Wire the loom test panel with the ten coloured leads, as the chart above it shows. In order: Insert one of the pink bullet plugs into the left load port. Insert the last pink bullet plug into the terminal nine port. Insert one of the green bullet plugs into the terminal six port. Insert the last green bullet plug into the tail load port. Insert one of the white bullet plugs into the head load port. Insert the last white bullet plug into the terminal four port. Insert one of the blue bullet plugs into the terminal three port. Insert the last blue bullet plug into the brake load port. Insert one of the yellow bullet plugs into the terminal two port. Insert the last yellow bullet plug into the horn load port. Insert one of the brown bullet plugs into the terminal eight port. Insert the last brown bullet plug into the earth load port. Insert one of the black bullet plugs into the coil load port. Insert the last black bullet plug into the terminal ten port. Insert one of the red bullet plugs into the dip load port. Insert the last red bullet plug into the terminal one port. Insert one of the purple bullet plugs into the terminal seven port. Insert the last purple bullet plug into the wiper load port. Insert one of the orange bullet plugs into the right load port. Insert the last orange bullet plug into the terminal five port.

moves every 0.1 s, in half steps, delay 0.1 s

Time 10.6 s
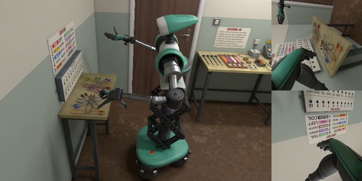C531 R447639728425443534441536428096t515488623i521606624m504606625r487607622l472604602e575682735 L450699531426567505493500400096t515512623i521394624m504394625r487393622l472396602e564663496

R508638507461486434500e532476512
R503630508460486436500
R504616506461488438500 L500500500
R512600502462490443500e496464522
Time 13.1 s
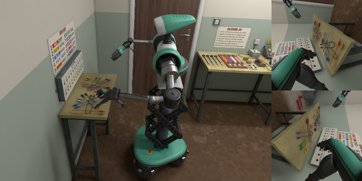C531 R457699726426567505494501400096t515488623i521606624m504606625r487607622l472604602e575663746 L445699532426567505494500400096t515512623i521394624m504394625r487393622l472396602e559663497

R497500501 B538493503
B541492503
B543491503
B544491504
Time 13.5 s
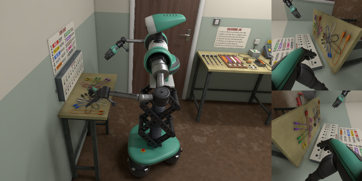C531 R439699729426567504495500400096t515488623i521606624m504606625r487607622l472604602e558663750 L429699535426567504495500400096t515512623i521394624m504394625r487393622l472396602e545663501

B543491504
B541492504
B538493503
B534493503
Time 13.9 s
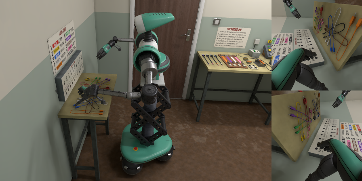C531 R422699732426567504496500400096t515488623i521606624m504606625r487607622l472604602e539662755 L413699539426567503496500400096t515512623i521394624m504394625r487393622l472396602e528663506

B529494502
B523496502
B516497501
B508498501
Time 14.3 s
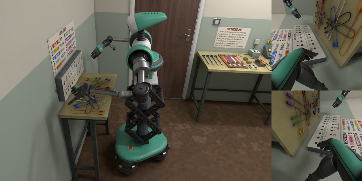C531 R407699735426567503496500400096t515488623i521606624m504606625r487607622l472604602e525662758 L400699541426567503496500400096t515512623i521394624m504394625r487393622l472396602e516663509

hold
R504496500499500502500
hold
R500500500
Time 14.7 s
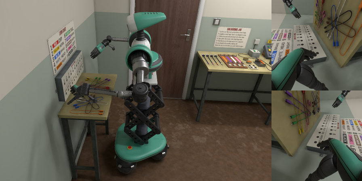C531 R406699735426567503497500400096t515488623i521606624m504606625r487607622l472604602e523663759 L400699541426567503496500400096t515512623i521394624m504394625r487393622l472396602e514663509

hold
hold
hold
hold
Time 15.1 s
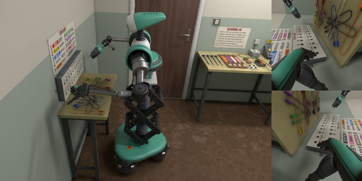C531 R406699735426567503496500400096t515488623i521606624m504606625r487607622l472604602e523663759 L399699541426567503496500400096t515512623i521394624m504394625r487393622l472396602e514663509

Lm500501500
Li498500500m500515500r500508501l500501501
Li496500500m500547485r500538496l502520507
Li495500500m501555465r502563471l505552499
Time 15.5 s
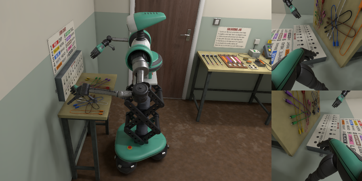C531 R406699735426567503496500400096t515488623i521606624m504606625r487607622l472604602e523663759 L400699541426567503496500400096t515512623i520394624m504403625r488398622l472397603e514663509

Lm502543453r502555450l507563472
Li498500500m502519463r502528451l505543452
Lr501506472
Ll500500481
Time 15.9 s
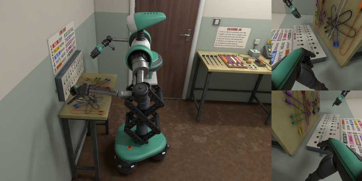C531 R406699735426567503496500400096t515488623i521606624m504606625r487607622l472604602e523663759 L400699541426567503496500400071t515512623i516396624m506456578r489460572l479463571e514663509

Lr500499497
Rm500499500 Lr500500498l501500498
Ri498500500m500485500r500492501l500499501
Ri496500500m500453485r500462496l502480507 Lr500500499
Ri495500500m501444465r502437471l505448499
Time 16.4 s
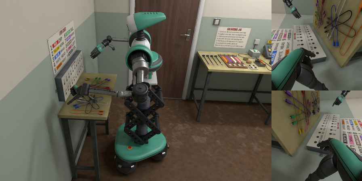C531 R406699735426567503496500400096t515488623i521606624m504603625r488605622l472604602e523663759 L400699541426567503496500400072t515512623i516395624m506457575r490460566l479461560e514663509

Rm502457453r502445450l507437472
Ri498500500m502481463r502472451l505457452
Rr501495472
Rl500500481
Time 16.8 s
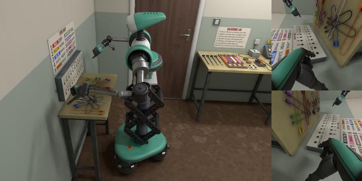C531 R406699735426567503496500400072t515488623i516604624m506545581r490540577l479538580e523663759 L400699541426567503496500400072t515512623i516395624m506457575r490460566l479461560e514663509

Rr500501497
Rr500500498l501500498 B500496500
B500486500
B500473500
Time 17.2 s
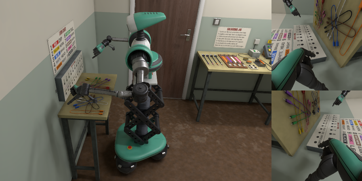C531 R406699735426567503496500400072t515488623i516605624m506543575r490541567l478539561e523663759 L400699541426567503496500400072t515512623i516395624m506457575r490460566l479461560e514663510

B500462500
B500458500
B501461500
B501471500
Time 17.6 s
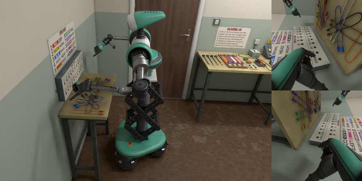C531 R407699750426567503496500400072t515488623i516606624m506543575r490540566l479539560e523663773 L400699556426567503496500400072t515512623i516395624m506457575r490460566l479461560e515663524

B500485500
hold
hold
hold
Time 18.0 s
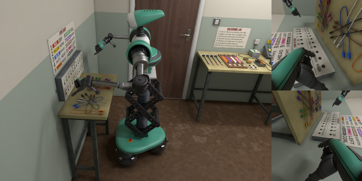C531 R407699758426567502497500400072t515488623i516606624m506543575r490540566l479539560e524663782 L400699564426567502497500400072t515512623i516395624m506457575r490460566l479461560e515663532

hold
hold
hold
hold
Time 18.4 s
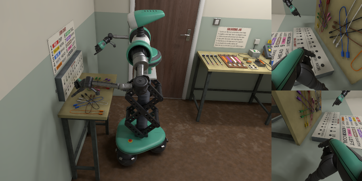C531 R407699757426567503496500400072t515488623i516606624m506543575r490540566l479539560e524663781 L400699564426567503496500400072t515512623i516395624m506457575r490460566l479461560e515663532

hold
hold
hold
Le500518506
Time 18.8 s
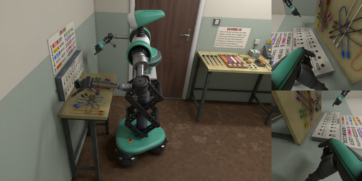C531 R407699757426567503496500400072t515488623i516606624m506543575r490540566l479539560e524663781 L400699563426567503496500400072t515512623i516395624m506457575r490460566l479461560e515663532

L500498500e500544517
Le497560525
Le495564530
Le491566535
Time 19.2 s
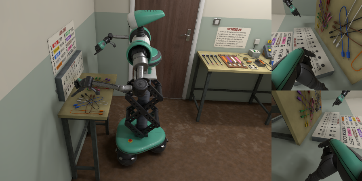C531 R407699757426567503496500400072t515488623i516606624m506543575r490540566l479539560e524663781 L400699563426567503496500400072t515512623i516395624m506457575r490460566l479461560e514671535

L500498500e487564540
Le488546532
hold
hold
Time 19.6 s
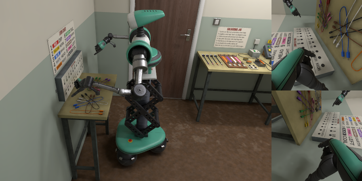C531 R407699757426567503496500400072t515488623i516606624m506543575r490540566l479539560e524663781 L400699564426567503496500400072t515512623i516395624m506457575r490460566l479461560e512683543

Rt500502500i500499500 L503502510496492499500t500498500i500501500
Rt500507502i500493502 L506504519492484493500t500493502i500507502
Rt500512501i500489501 L508504529489476489500t500488501i500511501
Rt500515501i500485501 L510506536488470487500t500485501i500515501
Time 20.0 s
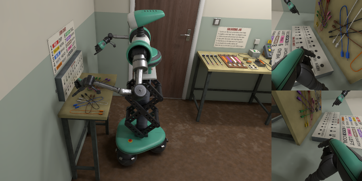C531 R407699757426567503496500400068t515490624i516603624m506543575r490540566l479539560e524663781 L401700565428569497502498400068t515510624i516397624m506457575r490460566l479461560e513683542

Ri499488500 L510508540489468485500i499512500
Rt500510500i500488500 L509508538490468486500t500490500i500512500
Rt500511500i500488500 L509508538490466486500t500489500i500512500
Rt500512500i500488500 L509510538491466484500t500488500i500512500e467492496
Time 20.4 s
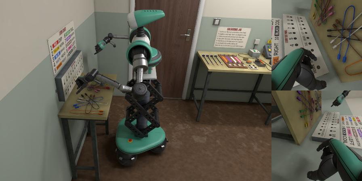C531 R407699757426567503496500400045t515505625i515587625m506543575r490540566l479539560e524663781 L403701572438575475524488404045t515495625i515413625m506457575r490460566l479461560e514679540

Rt500510500i500488500 L510510540492462482500t500490500i500512500e454498502
Rt500509500i500488500 L510510542493458480500t500491500i500512500e442508512
Rt500509500i500489500 L510512547493452478500t500491500i500511500e428522526
Rt500509500i500495500 L509514550496446477500t500490500i500505500e419536544
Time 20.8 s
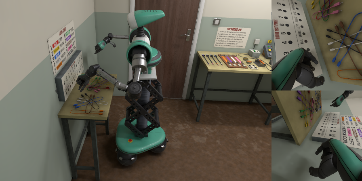C531 R407699757426567503496500400024t515518625i515572626m506543575r490540566l479539560e524663781 L406704580459579455547477415024t515482625i515428626m506457575r490460566l479461560e504678540

Rt500503499i500495499l500500499 L510514551498444478500t500497499i500505499l500500499e417544560
Rt501516495i502482494m500500497r500500498l500501498 L510512553500444478500t501484495i502518494m500500498r500500498l500499498
Rt500504500i500499500m500501500r500500499l500501500 L511514556502442479500t500497500i500501500m500499500r501500500l500499500
Rt501510498i501493498m500500499r500500499l500500499 L512514554503442482500t501490498i501507498m500500499r500500499l500500499
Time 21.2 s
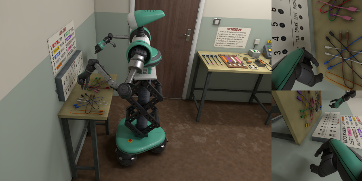C531 R407699757426567503496500400010t515527624i516561624m506543574r490540566l479539559e524663781 L409707591493582444572465440010t515472624i516439624m506457574r490460566l479461559e487687552

Rt499494502i498509503m500500501r500500501l500500501 L512516552504442484500t499506502i498491503m500500501r500500501l500500501
Rt499497501 L514516554506440489500t499503501e455506549
Ri499507502m500500501 L517516558504440495500i499493502e448464506
L519518557502440501500e439430479
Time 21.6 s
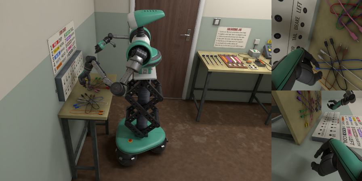C531 R407699757426567503496500400007t515530624i515562625m506544574r490540566l478539559e524663781 L413710603526583451586457474007t515470624i515438625m506456574r490460566l478461559e476691566

L520518555496442509500e435416480
L522520555489444517500e429408496
L524520556484446520500e419398521
L524522556480448520500e415394549
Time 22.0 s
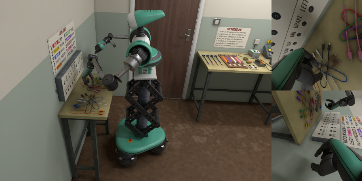C531 R407699757426567503496500400010t515529624i515564626m506544574r490540566l478539560e524663781 L418714616539584462592463513010t515471624i515436626m506456574r490460566l478461560e461675563

L520524555475448516500e420400581
L518524554473448513500e432416605
L516524549474452512500e451440612
L515528544475456510500e469464610
